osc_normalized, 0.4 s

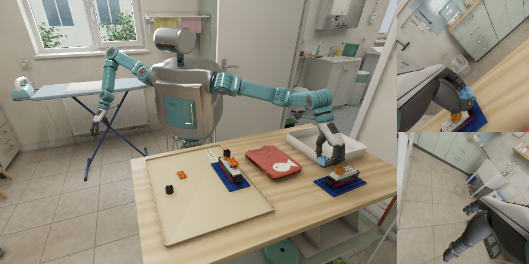R 322 -467 -4, 0 0 -100, 100 0 0, 96, tips 15 -12 123, 21 106 124, 4 106 125. L 376 722 150, 0 -1 -100, -70 -71 0, 26, tips 16 -25 124, 20 -66 125, 5 -65 125. Base. Camera 1133 554 604, -80 -36 -47, -40 92 -1

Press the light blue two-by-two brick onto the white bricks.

[0.000, 0.000, 0.000, 0.000, 0.000, 0.000, -1.00, 0.000, 0.000, 0.000, 0.000, 0.000, 0.000, 0.000, 0.000, 0.000, -0.426, 0.490, -0.079, 0.004, -0.011, -0.015, 0.77, 0.000, 0.000, 0.000, 0.000, 0.000, 0.000, 0.000, 0.000, 0.000, 0.000, 0.000, 0.000]
